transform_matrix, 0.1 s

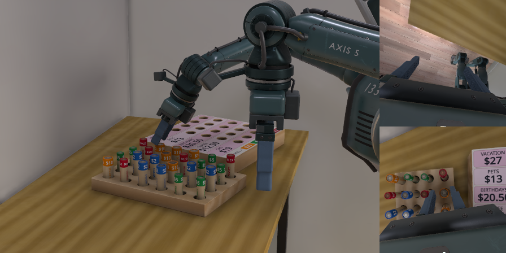R 596 -211 98, 47 -12 -88, -25 -97 0, 36. L 328 432 264, 0 0 -100, 0 -100 0, 110. Base. Camera 328 1312 583, 12 -95 -28, -99 -13 0
right matrix: 0.847 -0.252 0.468 0.596 -0.222 -0.968 -0.118 -0.211 0.483 -0.004 -0.876 0.098; gripper: 0.036
left matrix: 1.000 0.000 0.000 0.328 0.000 -1.000 -0.001 0.432 0.000 0.001 -1.000 0.264; gripper: 0.110
base: 0.000 0.000 0.000

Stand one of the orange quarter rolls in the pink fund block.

right matrix: 0.847 -0.252 0.469 0.597 -0.223 -0.968 -0.118 -0.212 0.483 -0.005 -0.875 0.073
left matrix: 1.000 -0.001 0.000 0.328 -0.001 -1.000 -0.001 0.432 0.000 0.001 -1.000 0.264
